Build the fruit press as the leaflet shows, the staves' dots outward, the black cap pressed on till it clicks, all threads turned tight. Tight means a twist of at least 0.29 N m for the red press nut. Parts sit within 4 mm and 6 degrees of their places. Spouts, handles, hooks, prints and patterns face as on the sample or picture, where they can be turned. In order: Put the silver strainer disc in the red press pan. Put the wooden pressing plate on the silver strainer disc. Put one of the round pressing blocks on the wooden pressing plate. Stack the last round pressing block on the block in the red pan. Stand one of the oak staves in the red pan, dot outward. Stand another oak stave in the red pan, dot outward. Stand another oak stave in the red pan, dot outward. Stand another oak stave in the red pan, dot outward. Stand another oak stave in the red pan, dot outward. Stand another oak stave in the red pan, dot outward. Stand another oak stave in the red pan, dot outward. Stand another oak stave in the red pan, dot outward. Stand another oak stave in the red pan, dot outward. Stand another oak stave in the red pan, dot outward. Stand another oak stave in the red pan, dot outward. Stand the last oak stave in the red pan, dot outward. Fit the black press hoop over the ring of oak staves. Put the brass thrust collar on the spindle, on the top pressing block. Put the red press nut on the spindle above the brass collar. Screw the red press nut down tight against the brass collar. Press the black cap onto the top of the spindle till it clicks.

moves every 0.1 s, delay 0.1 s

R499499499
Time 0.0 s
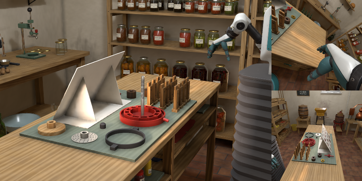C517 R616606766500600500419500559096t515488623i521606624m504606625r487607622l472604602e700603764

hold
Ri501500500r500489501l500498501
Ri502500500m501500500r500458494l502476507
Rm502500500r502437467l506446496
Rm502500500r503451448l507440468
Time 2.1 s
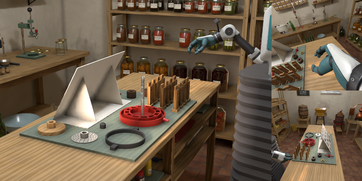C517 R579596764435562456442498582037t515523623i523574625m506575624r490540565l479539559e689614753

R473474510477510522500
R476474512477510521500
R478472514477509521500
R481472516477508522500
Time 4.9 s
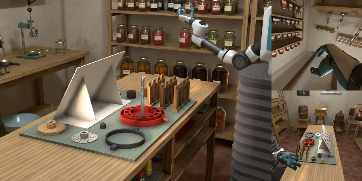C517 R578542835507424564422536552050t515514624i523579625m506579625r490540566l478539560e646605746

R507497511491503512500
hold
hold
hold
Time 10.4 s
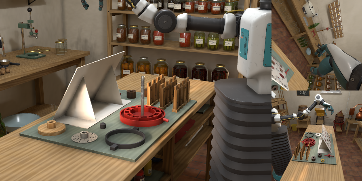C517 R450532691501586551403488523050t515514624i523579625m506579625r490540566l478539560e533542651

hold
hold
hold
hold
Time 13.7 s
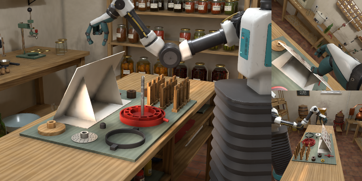C517 R458570667492600503403491524046t515517624i524577625m506577625r490540567l479539560e538579649

R518524452493494502500
R516526453493494502500
R513528455492495502500
R508533456492495501500
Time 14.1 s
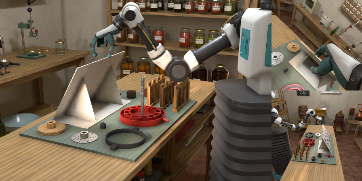C517 R464580648489599493402490517046t515516624i524577625m506577625r490540567l479539560e545592639

R503536458492494500500
R498538460492494500500
R494539462492494500500
R489540464492494499500
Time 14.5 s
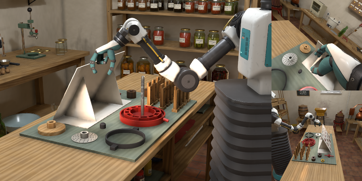C517 R465595631489598481401491511046t515516624i524577625m506577625r490540567l479539560e553601630

R485541466492494498500
R483541467491494498500
R482541468491494498500
R481541469491495498500
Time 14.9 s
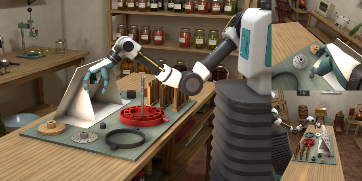C517 R459612617494595469400495503046t515516624i524577625m506577625r490540567l479539560e556604627

R481540470491495498500
R482541471491495498500
R484539475492495498500
R489530482494496499500
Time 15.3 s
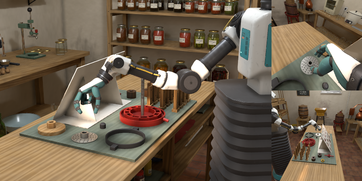C517 R451629605501591457400499496046t515516624i524577625m506577625r490540567l479539560e554602626

R493520489496497500500
R497508496
R500501499499500500500
hold
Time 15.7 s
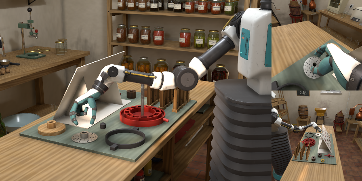C517 R449637601503588453400500493046t515516624i524577625m506577625r490540567l479539560e551598627

R501498499500500500500
hold
hold
R501502499
R501507500
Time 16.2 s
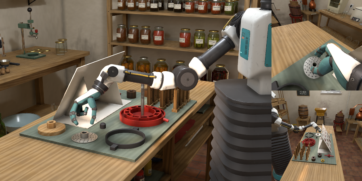C517 R449637601503588453400500493046t515516624i524577625m506577625r490540567l479539560e551598627

R501516500
R500521500
R500522500501500500500
R501518500t500506500i500494500m500494500
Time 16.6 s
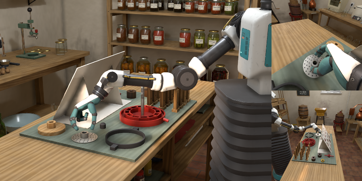C517 R448644601504588453400500493046t515516624i524577625m506577625r490540567l479539560e551598628

R501512499t500512500i500488500m500488500
R502507499t500512500i500488500m500488500
R501502499t500503500i500499500m500499500r500500499
Rt500507498i500499499m500499498r500500497l500500498
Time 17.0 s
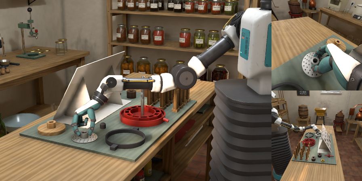C517 R448649601503588453400500493026t515526624i524567626m506567626r490540567l479539560e550597628

Rt501512497i499496498m500497498l500500497
Rt500507498i499497499m500497499r500500497
Ri499495499m500496499r500500497l501500497
Rt500506499r500500497
Rt501507499r500500497l501501498
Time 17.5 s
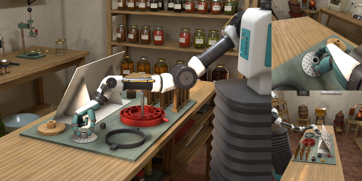C517 R448650601504588454400500493025t515528624i523568625m506567624r490540562l479539556e550597628

R502496499t501508498r500500497l500500498
R502493499
R504485500t501509498i500495499m500496499r500501498l500500498
R507476502r500501498l500501498
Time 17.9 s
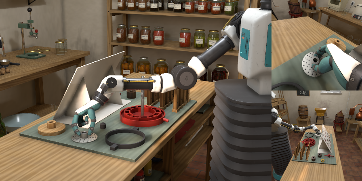C517 R449649601504588454400500493025t515527624i523567625m506567624r490539559l479539553e551598628

R514468507500501501500t501509498
R522463512500502500500t501510498i499494499m500495499r499501499l500501499
R531460517500502500500t501512497i499493499l500501499
R536459520500502500500r500501499
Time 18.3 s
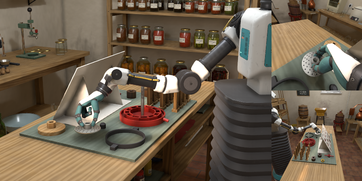C517 R453639604503588453400500494025t515528624i524567625m506566625r490541557l479541552e556604628

R539461522500502500500t501513497i499492498m500494498r500502499
R540461523500502500500l500501500
R541462523500502499500
R541462524
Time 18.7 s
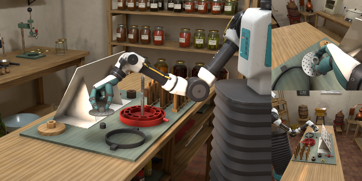C517 R468623613500588453400499498024t515528624i524567625m506566625r490542556l478542551e565612630

R541462524500501499500
R541463524500501500500
R541463524500502500500
R540464525
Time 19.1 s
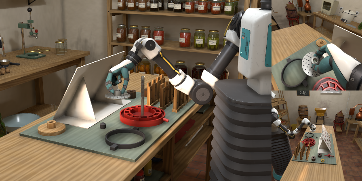C517 R484609623499588453400499500024t515528624i524567625m506566625r490543556l478542551e570617637

R539465528
R537468530
R529477529500499499500
R520485527500498499500
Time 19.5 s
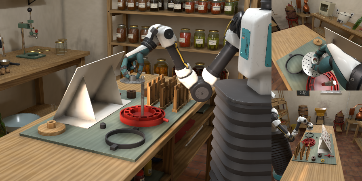C517 R499596634498589454400499502024t515528624i524567625m506566625r490543556l478542551e573618656

R515490525499497499500
R513493524499497500500
R510497523500496500500
R507500523500496500500
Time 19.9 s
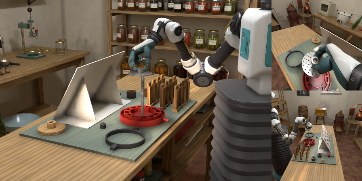C517 R506593645500589453400500499024t515528624i524567625m506566625r490543556l478542551e583607690

R504502521500496500500t503513496
R502503516499497500500
R500502510
R499500504500499500500
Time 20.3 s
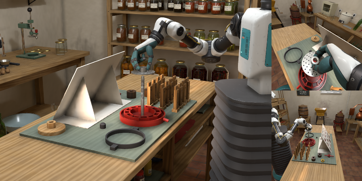C517 R508594654503589454400500493024t515528624i524567625m506566625r490543556l478542551e596585715

hold
hold
hold
hold
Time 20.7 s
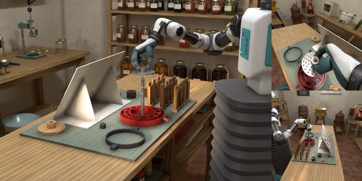C517 R508594655504588453400500492024t516528624i524567625m506566625r490543556l478542551e598580718

hold
R499499498
R498499497
hold
hold
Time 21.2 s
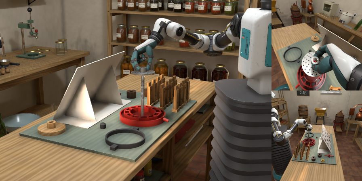C517 R508595655503588453400500492024t516528624i524567625m506566625r490543556l478542551e597581717

hold
R500500498501500500500
R500502499502500501500
R500505498503500501500
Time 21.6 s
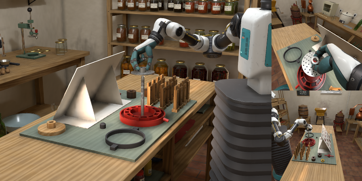C517 R508595655503589454400500492024t516528624i524567625m506566625r490543556l478542551e597583716

R500508498504500502500
R500510498
R500512498
R500516498
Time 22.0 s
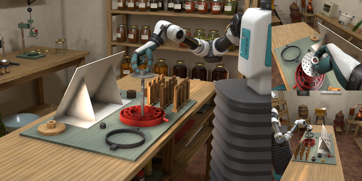C517 R508598655501590457400498492024t516528624i524567625m506566625r490543556l478542551e597588713

R500521498
R500527498
R500533498
R500540498
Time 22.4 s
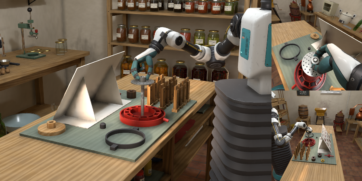C517 R508607655501590457400498492024t516528624i524567625m506566625r490543556l478542551e600595709

R500545499
R500546499
R500545499
R500543498
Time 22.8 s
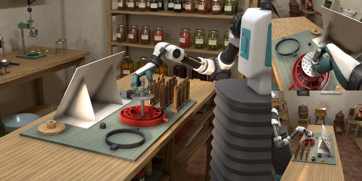C517 R508624655502590457400498492024t516528624i524567625m506566625r490543556l478542551e605608699

R500541498
R500532499
R500524499
R500513499t501513497i499492498m500495499
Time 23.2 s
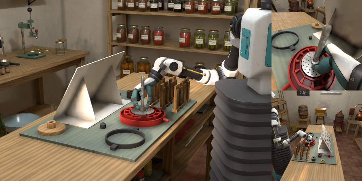C517 R508641655502590457400498492024t516528624i524567625m506566625r490543556l478542551e609616688

R500507499t500510498i499494498m500496499
R500502499t500503500i500498500m500499500
R500501499t501499500i500501500m500501500
Rt501497500i500503500m500503500
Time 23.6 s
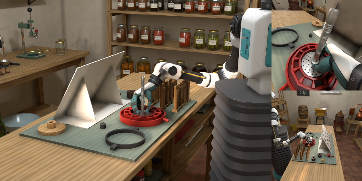C517 R508645655501590457400498492025t515527624i524567625m506566625r490543556l478542551e610617686

Rt500495500i500505500m500505500
Rt500493500i500507500m500509500r500500503l501498503
Rm500509500r500499504l500499503
Rt500497500m500508500r500498507l500499504
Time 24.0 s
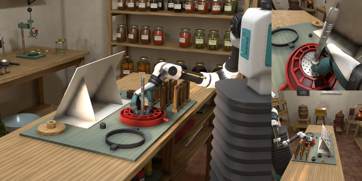C517 R508646655501590457400498492035t516522624i524572626m506571625r490543557l478542552e610617686

Rl500499502
Rm500503501r500501503l500500502
R501499499m500501501r500500502l501499504
Rm499500501r500500502l501499503
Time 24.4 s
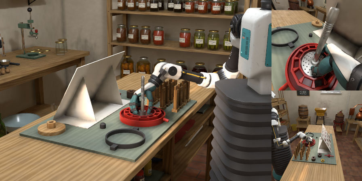C517 R508646655501590457400498492043t516519624i524575626m507578625r490541563l478540556e610617686

Rm499499501l501499503
Rm500498500r500499501
Rm500497500
Rm500497500
R500498500m500497500
R500494500
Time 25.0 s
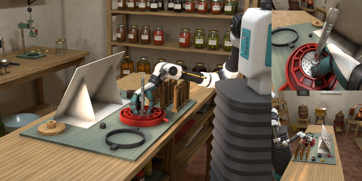C517 R508646655501590457400498492043t515519624i524575626m506577626r490540566l479539560e611617686

R500485503m500498500
R500472507
R499463513500501500500t499494500i500506500m500507500
R498458518500503500500
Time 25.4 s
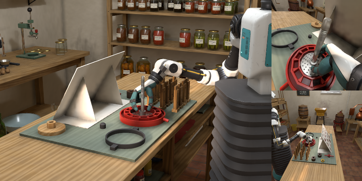C517 R508640657501591458400498492041t516519624i524575626m506574625r490540566l479539560e610614691

R497461523500509499500t500495500
R495467527500517499500
R492475529499523499500
R489481532499526500500
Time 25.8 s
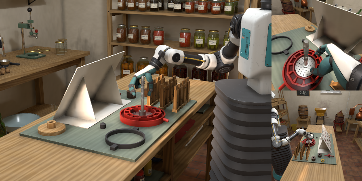C517 R507626666497591458400499505054t515513624i524581626m506581626r490540566l479539560e609596709

R487485535499528500500
R486488536499528500500
R487490531499524500500
R491492522499518500500
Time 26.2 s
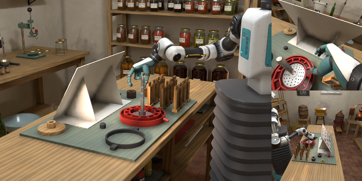C517 R502620680482590460408500540054t515513624i524581626m506581626r490540566l479539560e609586716

R495495512500510500500
R498497504
R499499500500501499500
hold
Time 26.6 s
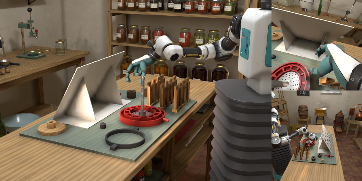C517 R499618687476590463417500555054t515513624i524581626m506582626r490540566l479539560e608586716

hold
B501501501
B506505509
B515514525
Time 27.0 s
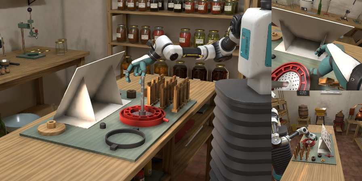C517 R499618687476590463417501555054t515513624i524581626m506582626r490540566l479539560e608587715

B525524542
R494499493501500500500 B533532556
B538537565
R495500494 B539539567
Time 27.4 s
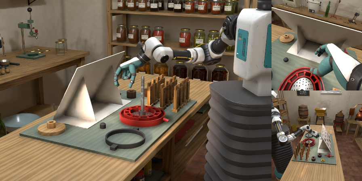C517 R482617664480590460411500546054t515513624i524581626m506582626r490540566l479539560e586589702

B537537564
B533533557
B525524544
B516515528
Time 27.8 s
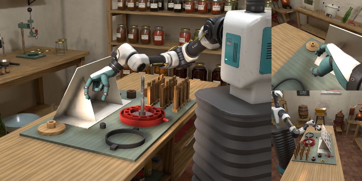C517 R457618618488590458404500528054t515513624i524581626m506582626r490540566l479539560e554587678

hold
hold
hold
hold
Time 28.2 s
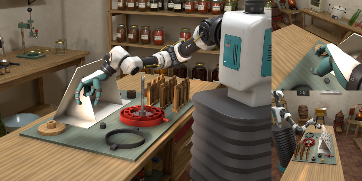C517 R453618606490590457403500524054t515513624i524581626m506581626r490540566l479539560e546585672

hold
hold
hold
hold
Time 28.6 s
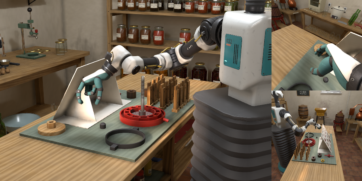C517 R453618607490590457403500524054t515513624i524581626m506581626r490540566l479539560e546588671

hold
hold
hold
R495500499500504500500
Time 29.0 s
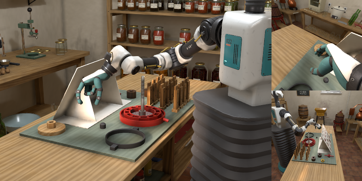C517 R453618607490590457403500524054t515513624i524581626m506581626r490540566l479539560e546587671

R489502500500509501500
R482506501501516501500
R477509503501521501500
R472510503501526501500
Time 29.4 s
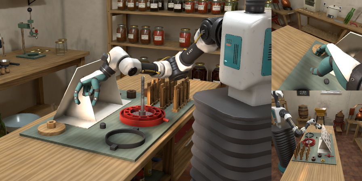C517 R449619608484590459406499535054t515513624i524581626m506582626r490540566l479539560e546600661

R467512504501530501500
R464513504501533501500
R462513505501534501500
R461512507502534501500
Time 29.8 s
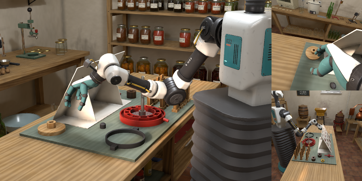C517 R436624610470590468426499567054t515513624i524581626m506582626r490540566l479539560e539616631

R462512510501534500500
R464511513501533500500
R468510515500531500500
R474509514499527500500
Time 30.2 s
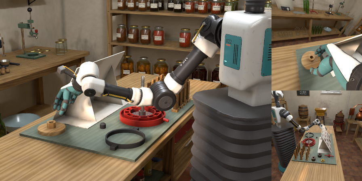C517 R420630614459590485463499593054t515513624i524581626m506582626r490540566l479539560e526612610

R483507511499520501500
R492505506500513501500
R498501503
hold
